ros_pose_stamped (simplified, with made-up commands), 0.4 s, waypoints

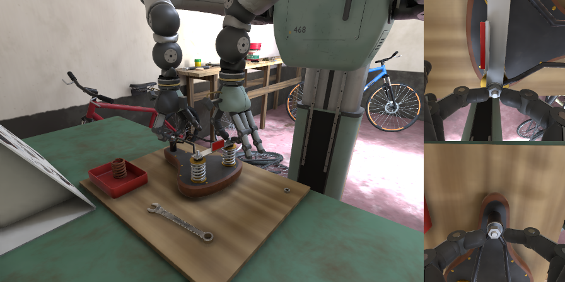R 458 -269 88, 1 0 -100, -100 -7 -1, 19, tips 0 -19 129, 23 101 130, 0 18 130, -23 99 132. L 417 -92 116, -1 -1 -100, -12 -99 1, 11, tips 0 15 129, 23 -82 143, 0 -13 130, -23 -83 144. Base. Camera 891 248 368, -70 -59 -40, -65 76 0
right_pose: {position: {x: 0.4580, y: -0.2694, z: 0.0876}, orientation: {x: -0.733, y: 0.680, z: -0.003, w: 0.001}}
right_gripper: {position: 0.0189}
right_thumb: {thumb_x: 0.0000, thumb_y: -0.0189, thumb_z: 0.1285}
right_index: {index_x: 0.0230, index_y: 0.1013, index_z: 0.1298}
right_middle: {middle_x: 0.0000, middle_y: 0.0178, middle_z: 0.1300}
right_ring: {ring_x: -0.0230, ring_y: 0.0992, ring_z: 0.1322}
left_pose: {position: {x: 0.4169, y: -0.0922, z: 0.1156}, orientation: {x: 0.998, y: -0.061, z: -0.004, w: 0.004}}
left_gripper: {position: 0.0112}
left_thumb: {thumb_x: 0.0000, thumb_y: 0.0155, thumb_z: 0.1287}
left_index: {index_x: 0.0230, index_y: -0.0816, index_z: 0.1433}
left_middle: {middle_x: 0.0000, middle_y: -0.0134, middle_z: 0.1303}
left_ring: {ring_x: -0.0230, ring_y: -0.0833, ring_z: 0.1435}
base: {forward: 0.0000, left: 0.0000, turn_left: 0.000}

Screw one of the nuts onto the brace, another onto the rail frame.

right_pose: {position: {x: 0.4581, y: -0.2699, z: 0.0879}, orientation: {x: -0.858, y: 0.514, z: -0.004, w: 0.000}}
right_gripper: {position: 0.0096}
right_thumb: {thumb_x: 0.0000, thumb_y: -0.0150, thumb_z: 0.1294}
right_index: {index_x: 0.0230, index_y: 0.1023, index_z: 0.1288}
right_middle: {middle_x: 0.0000, middle_y: 0.0119, middle_z: 0.1307}
right_ring: {ring_x: -0.0230, ring_y: 0.1022, ring_z: 0.1292}
left_pose: {position: {x: 0.4169, y: -0.0922, z: 0.1155}, orientation: {x: 0.998, y: -0.060, z: -0.004, w: 0.004}}
left_gripper: {position: 0.0190}
left_thumb: {thumb_x: 0.0000, thumb_y: 0.0195, thumb_z: 0.1287}
left_index: {index_x: 0.0230, index_y: -0.0971, index_z: 0.1341}
left_middle: {middle_x: 0.0000, middle_y: -0.0170, middle_z: 0.1302}
left_ring: {ring_x: -0.0230, ring_y: -0.0956, ring_z: 0.1354}
base: {forward: 0.0001, left: 0.0000, turn_left: 0.000}
